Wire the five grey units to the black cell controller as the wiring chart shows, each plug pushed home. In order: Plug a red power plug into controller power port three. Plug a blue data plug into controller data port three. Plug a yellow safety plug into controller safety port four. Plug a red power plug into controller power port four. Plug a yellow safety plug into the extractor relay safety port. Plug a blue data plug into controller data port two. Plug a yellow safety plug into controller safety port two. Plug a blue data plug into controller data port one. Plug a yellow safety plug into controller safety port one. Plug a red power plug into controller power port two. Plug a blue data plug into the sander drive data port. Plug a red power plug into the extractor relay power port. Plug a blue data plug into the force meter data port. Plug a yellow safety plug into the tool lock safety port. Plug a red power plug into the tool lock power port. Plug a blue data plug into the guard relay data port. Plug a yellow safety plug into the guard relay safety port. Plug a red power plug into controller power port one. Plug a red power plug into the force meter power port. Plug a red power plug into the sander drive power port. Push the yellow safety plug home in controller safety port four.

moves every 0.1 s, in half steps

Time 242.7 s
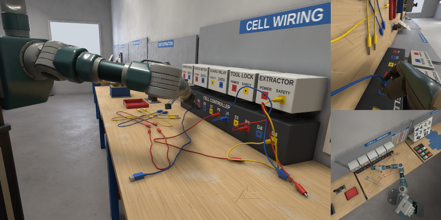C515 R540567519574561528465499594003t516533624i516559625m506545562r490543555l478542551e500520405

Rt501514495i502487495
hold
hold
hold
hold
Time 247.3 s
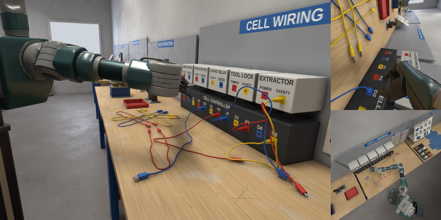C515 R527552520576562519476500597011t516529624i515564626m507544567r490541559l478540554e500518406

R387494517500526500500m500499508r500499507l500500505
R391510516500526500500r500499505l501499504e499534567
R409542512500524498500m500500505r500499504l501499504e495540566
R435570509500520498500r500500502
R470580504498514500500r500500501
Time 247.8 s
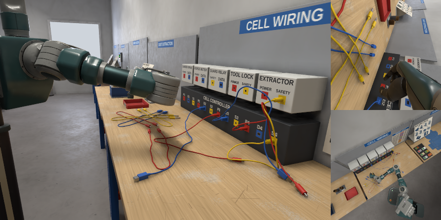C515 R504562524578562502497499600010t516529624i515565626m507543573r490540566l479539559e499528422

R500568500
R506538499
hold
hold
hold
R506524501502500498500
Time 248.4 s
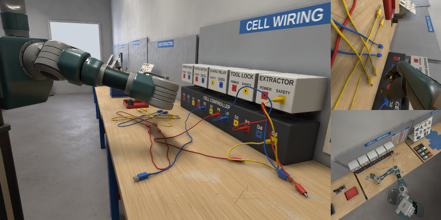C515 R505569524578562501499500600010t516529624i515565626m507543574r490540566l479539559e498532423

R515548501
R513556502500498500500
R504550501
R500540500
R498528498
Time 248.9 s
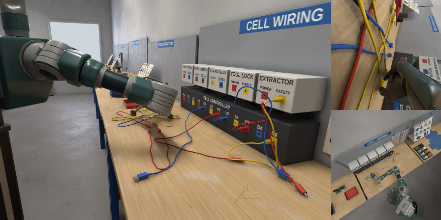C515 R508582524579562502498500600010t516529624i515565626m507543574r490540566l479539559e497537423

R498512498
R498508498500500500500
hold
hold
hold
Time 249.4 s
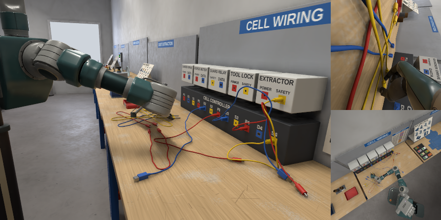C515 R508583524579561502498499600010t514529624i515564626m507543574r490540566l479539559e497537423

hold
R498506498i500501500
R498504498t502500501
hold
Rt503500501i500501500
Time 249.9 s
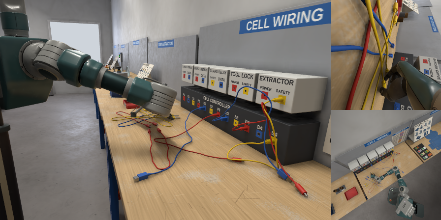C515 R508583524579561502498499600010t514529625i515564625m507544574r490540566l479539559e497537423

Rt503500500
hold
Rt504500500
Rt504500500
R497504496
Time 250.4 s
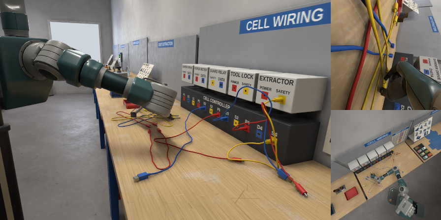C515 R508583524579561502498499600010t514529625i515564625m507544574r490540566l479539559e497537423

Rt502505500i500498500
Rt502506500i501496500
Rt501506500
Rt501507500i501494500
Rt501506500i501494500
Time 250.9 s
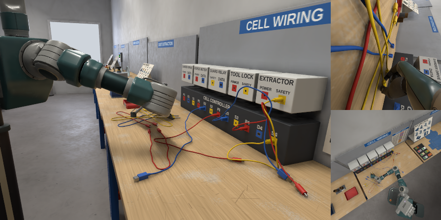C515 R508583524579561502498499600005t514534625i515563626m507544574r490540566l479539559e497537423

Rt501506500i501493500
Rt501502499i501494499
Rt502514495i503484495m500500499r500500499l500500499
Rt503525489i505473488m500500497r500500497l501500497
Rt505531485i507466483
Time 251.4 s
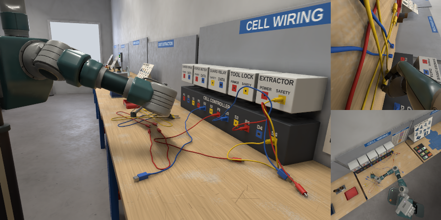C515 R508583525579561503498498600000t515538624i515561626m507544573r490540565l478539558e497537423

Rt504530486m500500497r500500497
Rm500500497r500500497l501501498
Rm500500497l501501498
Rm500500497r500500497l500500498
Rm500500497r500500497l500500498
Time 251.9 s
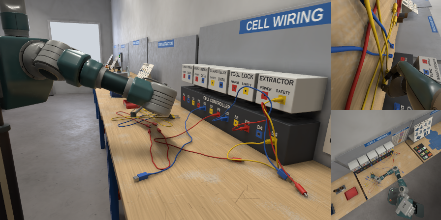C515 R508583525579561503498498600000t514539624i515561626m507544568r490540561l479540554e497537423

hold
Rm500500497r500501497l500501498
hold
hold
R499466494498498500500m500501498r500501499l500501499e507476496
R496422493498496500500
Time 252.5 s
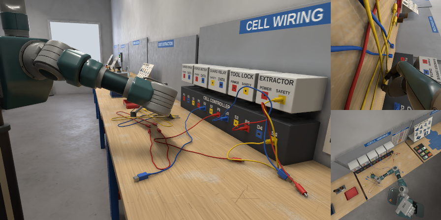C515 R508581524579561503497499600000t514538624i515561626m507544564r490541557l478541552e497536422

R490384490500492500500
R486376482500488500500t503523491i505474489r499501499l500501499
R499384455500486500500t503518493i504478492m500500499
R513406426500484500500t503522491i504475489r500502499
R532446398500482500500t504525489i505473488
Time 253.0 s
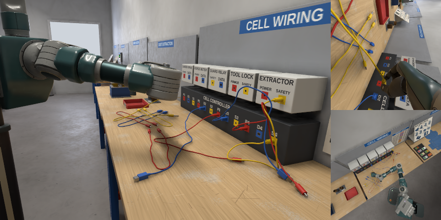C515 R508552515578561512486499599000t514538624i518560626m507545562r490543556l478542550e500520408

R547488388500482500500t504528487i503470485r500501500
R565530409500482500500t507530485i501468483
R578562443500482500500t509527488i503471486
R591578486498484502500t509525490i503474489
R595576515498488502500t509517494i502482493
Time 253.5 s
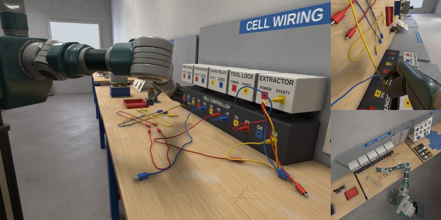C515 R527560497575561525469499595000t512538624i517560626m507545562r490543556l478542550e494505384

R588556529500492500500t508517494i501483493
R573530526t507520493i502479492
R540508516502498498500t504523490i504476490
R511498506t502526489i505474489
R498498498500500500500t502524490i505475490
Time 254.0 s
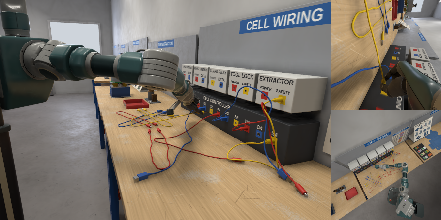C515 R543569502574561528465499594000t517538625i516560626m507545562r490543556l478542550e497512391

R496498499t500515495i502483494
hold
Ri503484494
hold
hold
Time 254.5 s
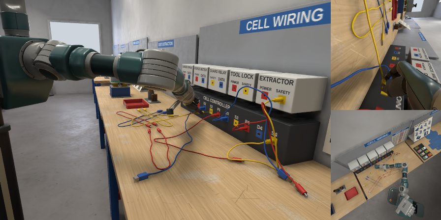C515 R543569502574561528466499594001t517537625i516560626m507545562r490543556l478542550e497512391

hold
hold
R498498498500498500500
R502498500502494498500
R504498499503492495500
